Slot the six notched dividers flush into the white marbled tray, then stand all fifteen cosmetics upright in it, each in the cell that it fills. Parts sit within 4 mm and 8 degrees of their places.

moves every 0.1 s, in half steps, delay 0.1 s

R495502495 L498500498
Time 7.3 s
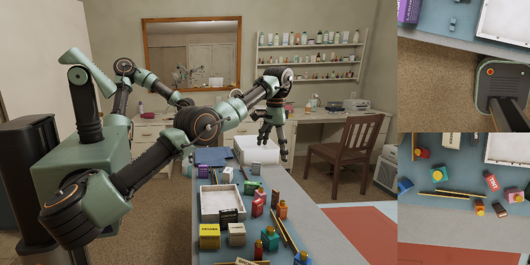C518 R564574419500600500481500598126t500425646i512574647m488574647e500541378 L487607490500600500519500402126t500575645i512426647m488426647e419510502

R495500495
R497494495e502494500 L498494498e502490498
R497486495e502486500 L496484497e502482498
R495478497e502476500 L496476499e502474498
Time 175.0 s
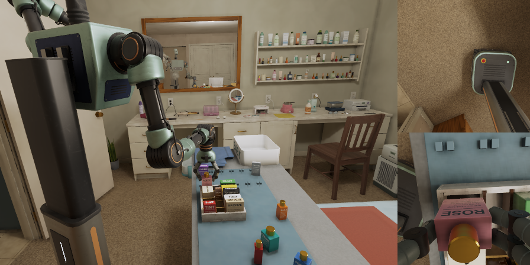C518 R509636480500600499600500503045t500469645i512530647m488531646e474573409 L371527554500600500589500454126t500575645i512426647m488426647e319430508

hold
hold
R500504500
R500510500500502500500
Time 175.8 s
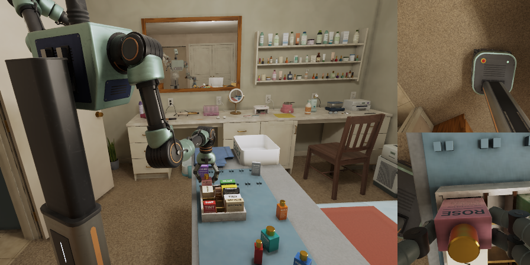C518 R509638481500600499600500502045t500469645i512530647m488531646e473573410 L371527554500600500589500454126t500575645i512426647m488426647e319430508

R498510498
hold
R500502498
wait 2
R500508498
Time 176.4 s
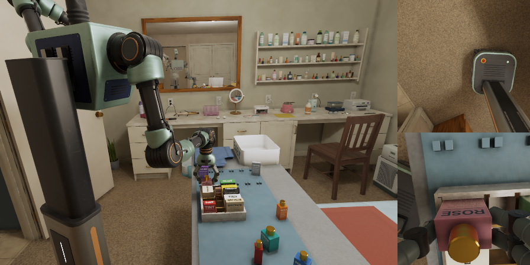C518 R509640481500600499600500502045t500469645i512530647m488531646e473573410 L371527554500600500589500454126t500575645i512426647m488426647e319430508

R500518498
R500524498
R500526500t500509498i500493499
R498520500t500504499i500497499m500497499
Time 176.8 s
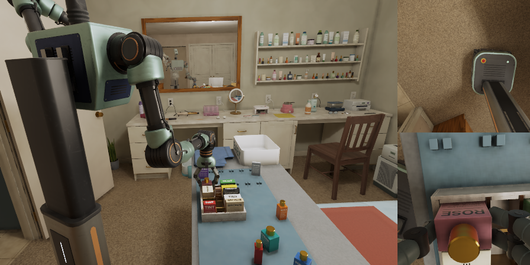C518 R509643480500600499600500502045t500469645i512530647m488531646e473574411 L371527554500600500589500454126t500575645i512426647m488426647e319430508

R498512498t500499500i500501500m500501500
Rt500498500i500502500m500502500
R500502498t500497500i500503500m500503500
Rt500496500i500504500m500504500
Rt500496500i500504500
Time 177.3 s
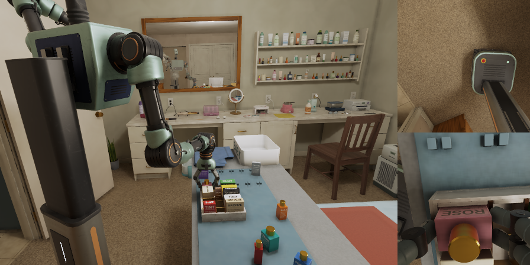C518 R509645481501600499600500502049t500467645i512533647m488533646e472574412 L371527554500600500589500454126t500575645i512426647m488426647e319430508

R500490498t500497500
R500470498
R498452498
R498442498t500501500i500499500m500499500
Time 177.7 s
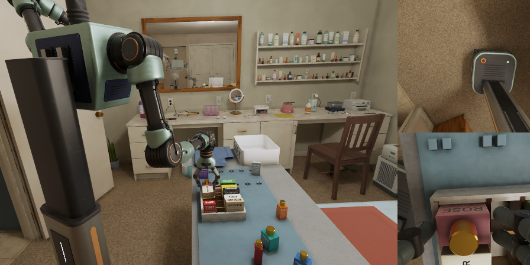C518 R509642481501600499600499502056t500463645i512536647m488536646e473573411 L371527554500600500589500454126t500575645i512426647m488426647e319430508

R512450490t500509500i500491500m500491500
R533468478t500512500i500488500m500488500
R556484465500498502500t500508500i500492500m500493500
R577492454t500504499i500497499
